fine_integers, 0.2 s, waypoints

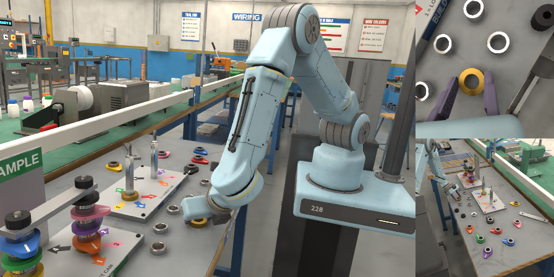R 383 -314 17, -49 -41 -76, -64 77 0, 43. Camera 1038 -144 404, -93 -26 -27, -28 96 6
38338,-31386,1742,8396,-23176,3093,4278

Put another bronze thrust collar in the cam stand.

38061,-31730,3343,8452,-23162,3103,3176
